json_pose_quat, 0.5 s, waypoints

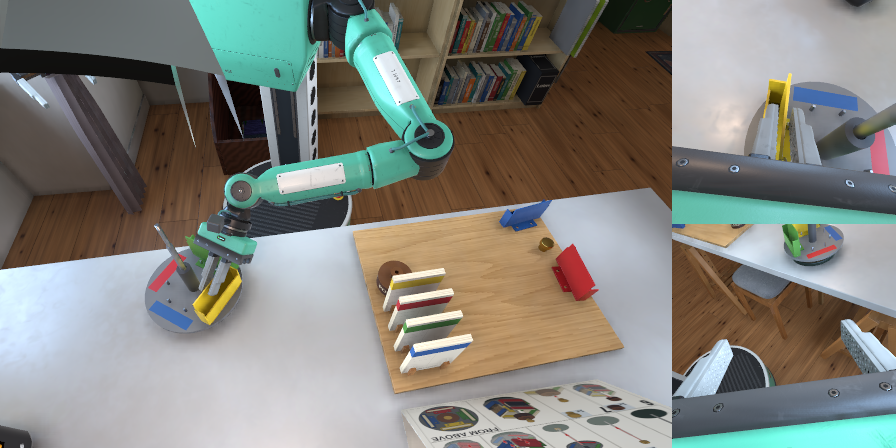R 382 -367 257, 34 79 -51, 91 -41 -4, 110. L 712 116 109, 77 -17 -62, -21 -98 0, 13. Base. Camera 981 427 790, -58 -12 -80, -25 97 3
{"right": {"position": [0.382, -0.367, 0.257], "rotation": [0.282, -0.735, -0.463, -0.407], "gripper": 0.110}, "left": {"position": [0.712, 0.116, 0.109], "rotation": [0.046, 0.894, -0.095, 0.435], "gripper": 0.013}, "base": [0.000, 0.000, 0.000]}

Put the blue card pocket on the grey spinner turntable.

{"left": {"position": [0.706, 0.118, 0.117], "gripper": 0.018}}
